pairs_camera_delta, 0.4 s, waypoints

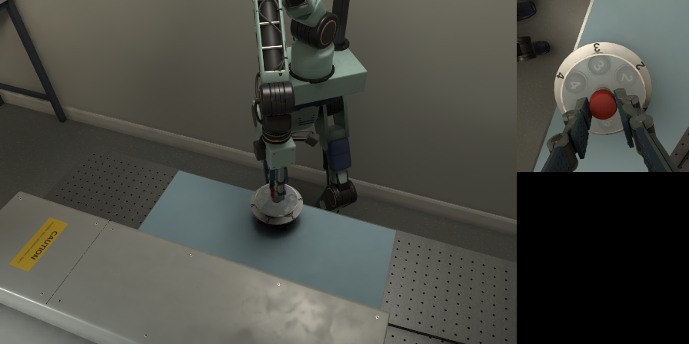R 46 41 1090, 3 68 73, 28 70 -66, 31. Camera 941, -2 -68 -73

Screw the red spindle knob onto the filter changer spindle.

position x=+0 y=+1 z=+0 rotation rx=+1.2 ry=+33.6 rz=+36.0 grip=-10
